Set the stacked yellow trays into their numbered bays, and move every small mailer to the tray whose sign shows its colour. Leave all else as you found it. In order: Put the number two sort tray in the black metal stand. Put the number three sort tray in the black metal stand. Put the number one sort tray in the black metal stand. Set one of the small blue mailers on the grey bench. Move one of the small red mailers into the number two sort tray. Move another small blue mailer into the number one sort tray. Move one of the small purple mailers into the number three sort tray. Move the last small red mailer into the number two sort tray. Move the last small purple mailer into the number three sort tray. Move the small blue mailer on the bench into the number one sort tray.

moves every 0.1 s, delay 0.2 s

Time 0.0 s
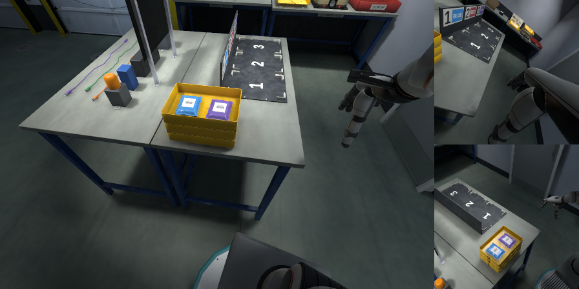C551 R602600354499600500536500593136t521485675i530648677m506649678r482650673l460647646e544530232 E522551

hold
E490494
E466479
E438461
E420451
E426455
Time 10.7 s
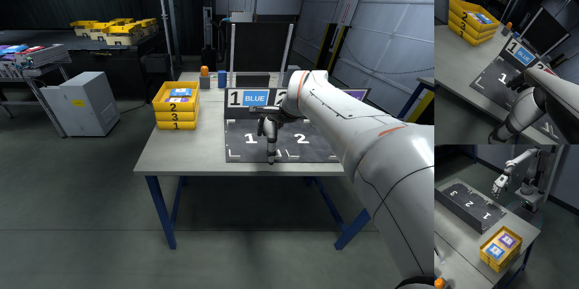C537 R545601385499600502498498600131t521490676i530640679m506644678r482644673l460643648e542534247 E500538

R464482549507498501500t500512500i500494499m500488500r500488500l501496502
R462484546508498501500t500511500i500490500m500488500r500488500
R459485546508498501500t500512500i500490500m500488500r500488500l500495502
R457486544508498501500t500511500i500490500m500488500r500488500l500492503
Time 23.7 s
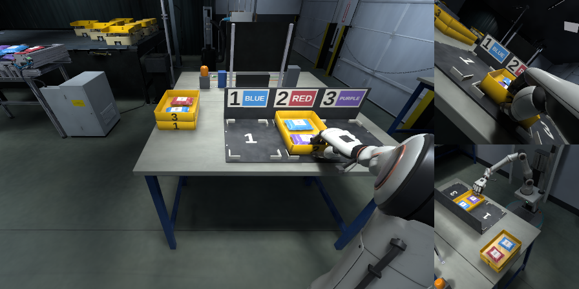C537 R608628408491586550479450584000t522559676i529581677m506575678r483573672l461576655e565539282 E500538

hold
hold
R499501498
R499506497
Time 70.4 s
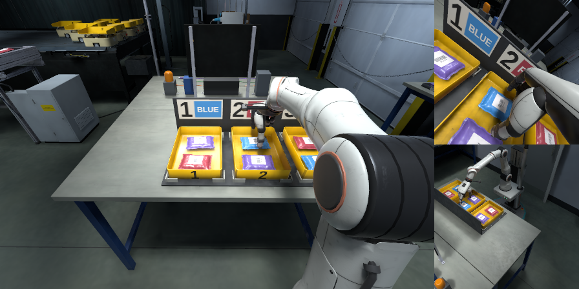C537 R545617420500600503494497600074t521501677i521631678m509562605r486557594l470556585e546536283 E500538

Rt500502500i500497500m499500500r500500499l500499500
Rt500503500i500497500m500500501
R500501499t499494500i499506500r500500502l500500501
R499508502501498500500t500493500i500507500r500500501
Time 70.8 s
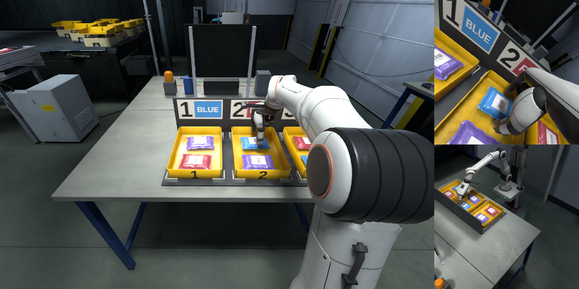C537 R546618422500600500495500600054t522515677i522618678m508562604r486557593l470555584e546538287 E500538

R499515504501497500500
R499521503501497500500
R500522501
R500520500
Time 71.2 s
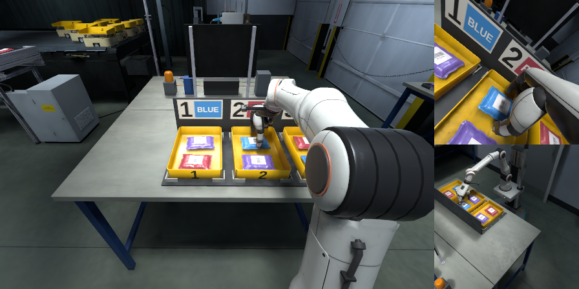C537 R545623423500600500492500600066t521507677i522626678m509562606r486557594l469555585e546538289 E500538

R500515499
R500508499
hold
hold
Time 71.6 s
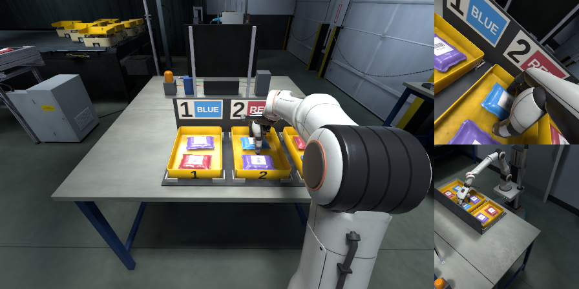C537 R545630423500600501491499600066t522507677i522626678m509562606r486557594l469555585e546539291 E500538

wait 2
R500501499t500505500i500496500
R500502499t500510500i500490500
Rt500512500i500489500
Rt500512500i500489500
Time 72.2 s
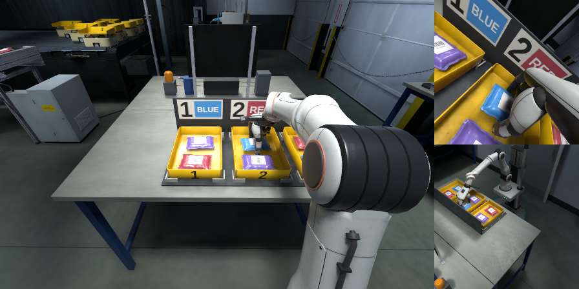C537 R545631423500600501491499600066t522506677i522626678m509562606r486557594l469555585e546539291 E500538

Rt500511500i500488500
Rt500511500i500488500
Rt500511500i500488500
Rt500511500i500487500
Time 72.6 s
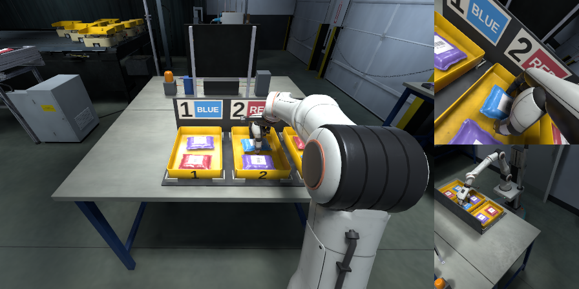C537 R545631423500600500491500600052t521514677i522613678m509562606r486557594l469555585e546539291 E500538

Rt500511500i500486500
Rt500511499i500485499
Rt501507499i501489498m500500499
Rt502525496i504473493m500500496r500501497l501500497
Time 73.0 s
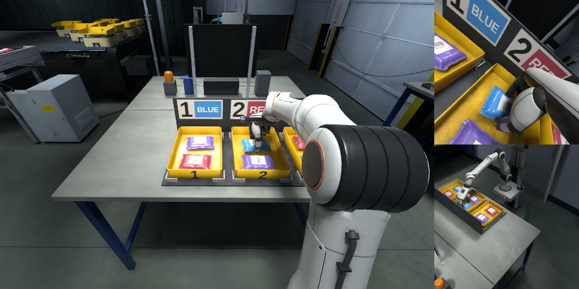C537 R545631424500600501491499600041t521520677i521603679m509562606r486557594l469555585e546539291 E500538

Rt503540491i506460486m500499495r500500496l501501496
Rt504545488i507459484m500500495r500500496
Rt503536489i505471487m500500495r500500496l501501496
Rt502525491i503481492m500500496r500500496
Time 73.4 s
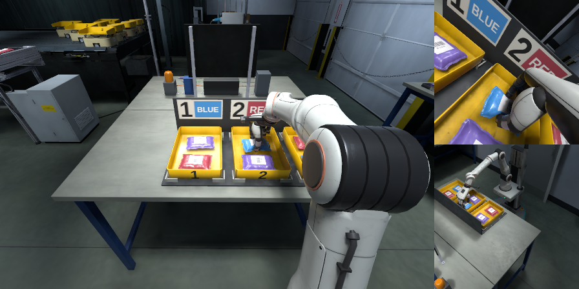C537 R545631423500600501491499600016t522535675i523581675m509562602r486557591l470556582e546539291 E500538

Rt502525491m500500496r500500496l501501497
R501498499t502527491i502479491m500500496r499501496l500501497
R501490499t502528490i501476489m500500496r499501496l500501497
R500480499t503530489i502474488m500500496r500501496l500501497
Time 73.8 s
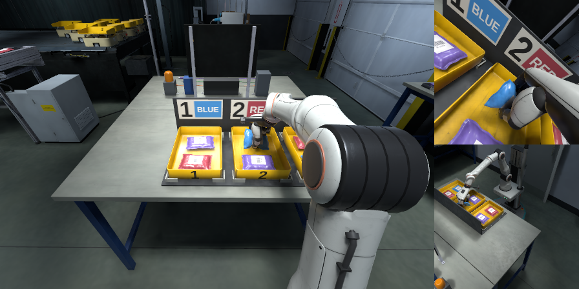C537 R545632423500600501491499600000t523548673i528570672m509562596r486557587l470557578e546539291 E500538

R500469499t503532487i503472486m500501497r500501496l500501497
R500464499t504534487i505471485m500501497l500501497
R501465499t504535487i505470485m500501498r499502498
R500473499t505536486i506470484
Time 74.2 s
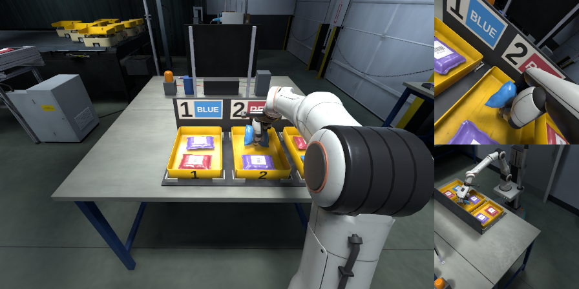C537 R545625423500600501491499600000t521547674i525569674m509563591r486558582l470558574e546538289 E500538

R500485499t505536486i506470484r499502499
Rt505534488i505472487r500502499
Rt505530490i505476489
Rt504528491i504478490
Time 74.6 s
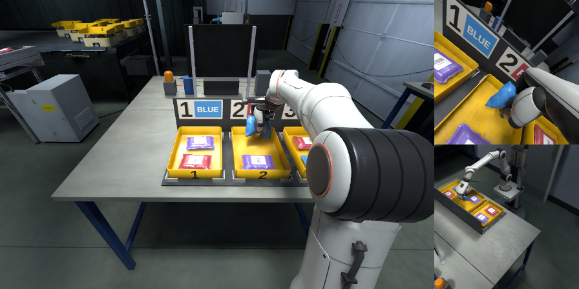C537 R545613423500600501491499600000t520547675i525568675m509564588r486560580l469559572e546538287 E500538

Rt503524493i504481492
Rt502519495i502486495
Rt502515497i502489497
Rt501512498i501493498
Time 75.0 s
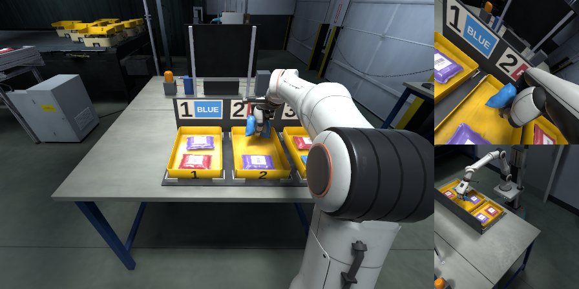C537 R545613423500600501491499600000t521546676i524569676m509564588r486561579l469559572e546538287 E500538

Rt501510498i501494498
Rt501511498m500500501
R496497498t501510498i500497499m500500503r500499501l501499502
R484490495t501510498i500498499m500499505r500499503l501499503
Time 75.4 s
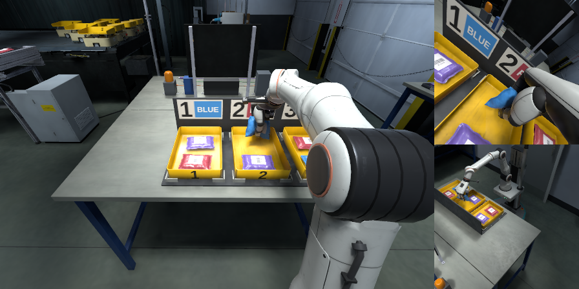C537 R545613423500600501491499600001t521544677i524568677m509564588r486561579l469559572e546538287 E500538

R469484490t501510498m500499507r500498505l501498505
R454482486t501509498i500498499m500499507r500498505l501499505
R443486483i500499500m500499506r500498505l501499504
R437492482499501500500m500499506r500499504l501499503
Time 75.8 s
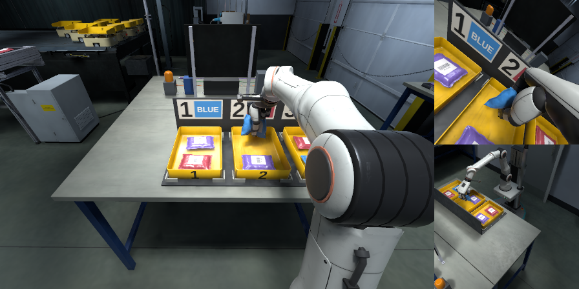C537 R538610421500600501491499600002t521542678i524569677m509563592r486560583l469558575e544537285 E500538

R435497481499502500500r500500504l500499503
R435499481m500500505
R437499481i500498499r500500502l500500502
R438499482500501501500t500509498
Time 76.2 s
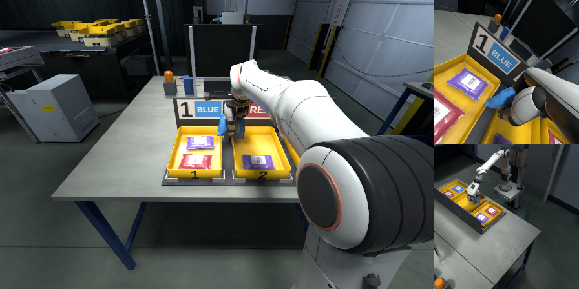C537 R512607413501600501493499600003t521542678i524571678m509562598r486558588l470556580e540535279 E500538

R436499481m500500503r500499501
R437499481499501501500l501500501
R437499482i500499500r500500501
R436500482499501501500m500500503
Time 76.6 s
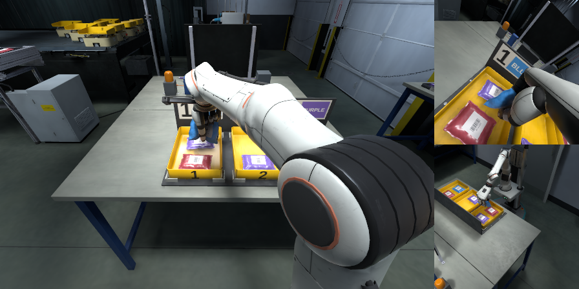C537 R484606405501600501495499600003t521542678i524570677m509562600r486558590l470556582e535536278 E500538

R436499481
R438499482
R437500481500501501500
R437503481
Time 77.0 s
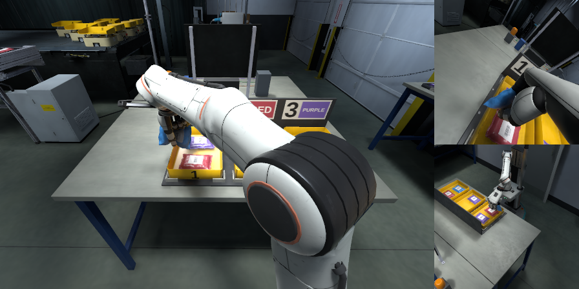C537 R456607397501600500497500600003t521542678i524571678m509561601r486558591l470556583e526538282 E500538

R443511483
R460532488499500501500
R477549493
R492550497500500501500
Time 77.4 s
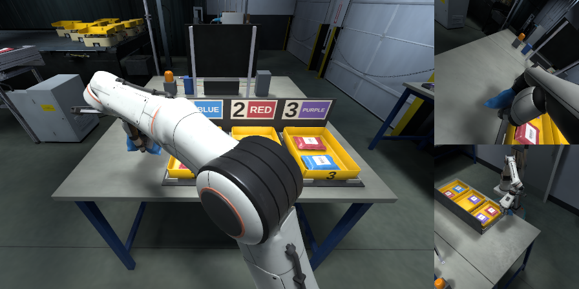C537 R430609389501600500498500600003t520542678i524571678m509561601r486558591l470556583e513544287 E500538

R500541498
R502530499
R502520500r500500501
R502508500
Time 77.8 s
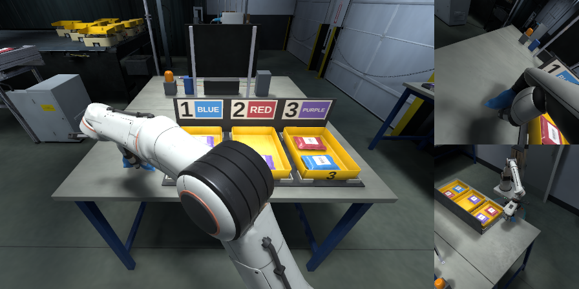C537 R423629387501600500499500600003t520542678i524572678m509561601r486558591l470556583e507547289 E500538

R502501499
hold
hold
hold
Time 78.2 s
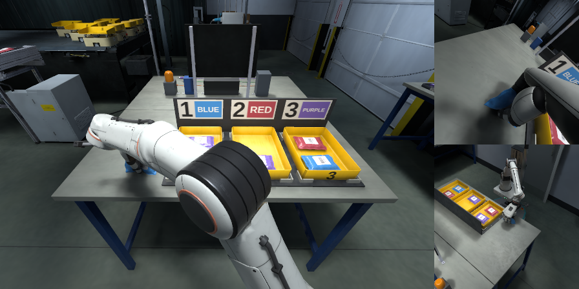C537 R423634387501600500499500600003t520542678i524572678m509561601r486557592l470556583e507547290 E500538

hold
hold
R502499500
hold
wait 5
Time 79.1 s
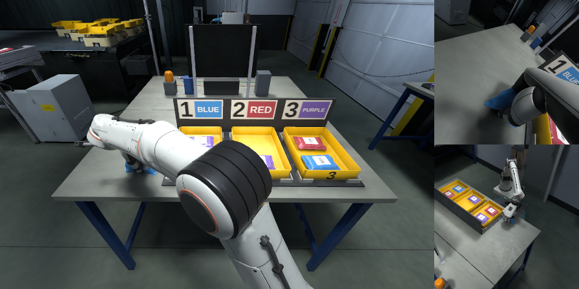C537 R424634387501600500499500600003t520542678i524572678m509561601r486557592l470556583e507547290 E500538

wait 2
Rt501507499i500499500
Rt501496500i499513503m499500503l500500501
Rt501480500i498531503r500500501
R501498499t501472499i498543499m500500504r500500502l500499502
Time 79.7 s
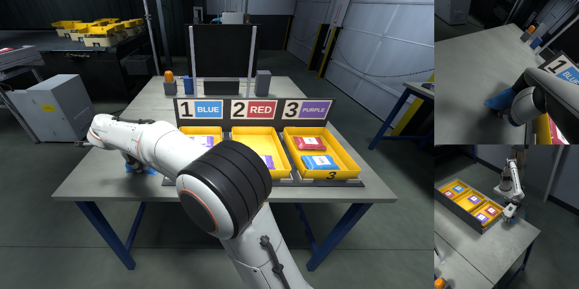C537 R424634387501600500499500600005t520542678i523574679m509561602r486557592l470556583e507547290 E500538

Rt500475498i499537496
R501499499t500485498i499525495
Rt500496499i500508498
Ri500499500
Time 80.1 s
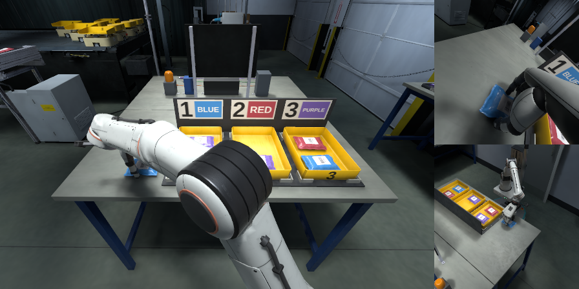C537 R424634387500600500499500600055t521514677i521619678m509561606r486557594l470555585e507547290 E500538

Ri500496501
hold
hold
hold
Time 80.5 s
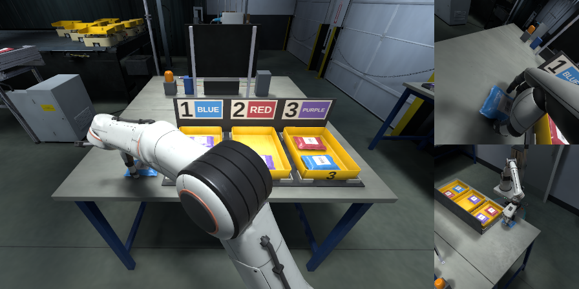C537 R424634387500600500499500600058t521512676i521621678m509561606r486557594l470555585e507547290 E500538

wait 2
R501495499
R501483499
R502469499
R506456500
R516454500500501500500
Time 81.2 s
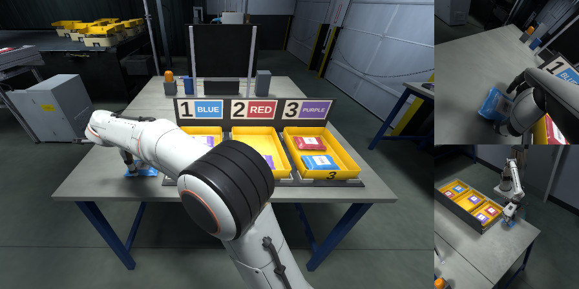C537 R424630387500600500499500600057t521512676i521620678m509561606r486557594l470555585e508547289 E500538

R534464502500502500500
R550480503500502500500
R558492504500502500500
R559497504500502500500
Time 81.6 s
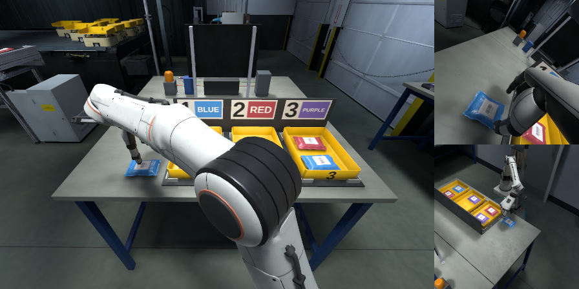C537 R434614388500600500501500600057t521512676i521620678m509561606r486557594l470555585e514543286 E500538

R559501504500503500500
R559503503
R556507503500502499500
R550510503
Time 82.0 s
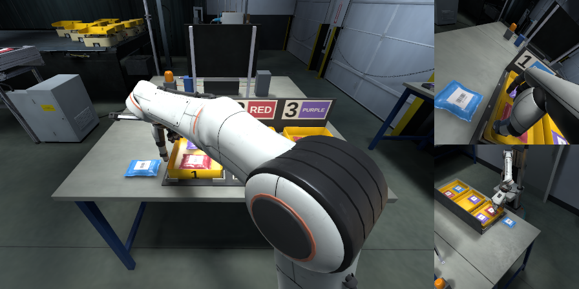C537 R459613390499600501504500600057t521512676i521620678m509561606r486557594l470555585e527537278 E500538

R539512502
R526509501
R512504500
hold
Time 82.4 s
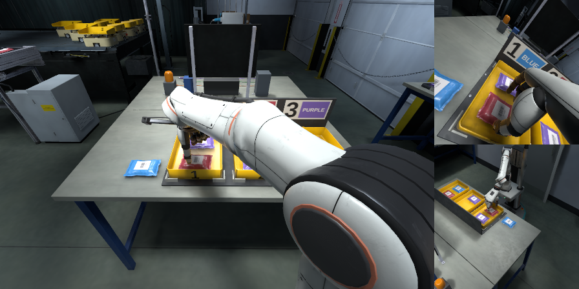C537 R478618392499600500505500600057t521512676i521620678m509561606r486557594l470555585e535534272 E500538

R501499499
hold
R501502499t500497500i500504500
R500510499499499500500t500494500i500506500
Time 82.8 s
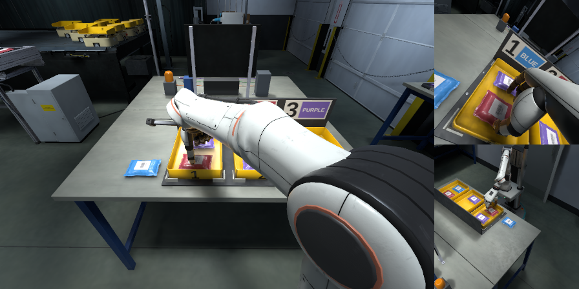C537 R480618392500600500505500600057t521512676i521620678m509561606r486557594l470555585e536534272 E500538

R500519499499498500500
R500523500t500497500
R501523499500499500500
R501519499
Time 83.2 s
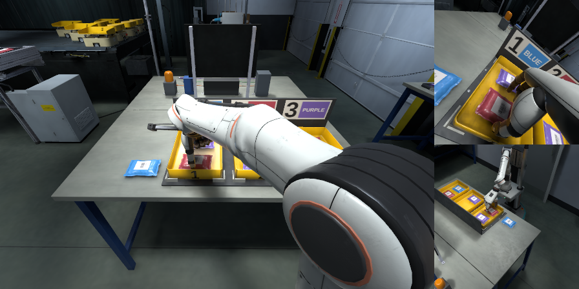C537 R479624392500600499504501600065t521507676i521626678m509561606r486557594l470555585e536534273 E500538

R501514499
R501507499
hold
hold
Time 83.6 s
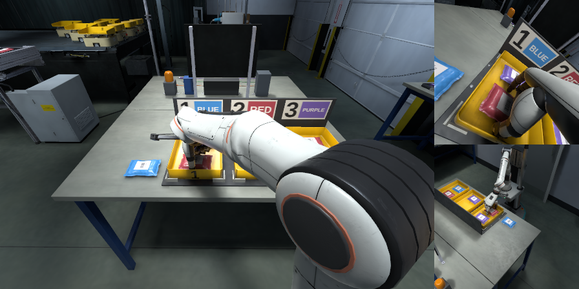C537 R479632392500600500503500600065t521507676i521626678m509561606r486557594l470555585e534535275 E500538

Rt500505500i500495500
Rt500511500i500489500
Rt500513500i500487500
Rt500513500i500487500
Rt500512500i500487500
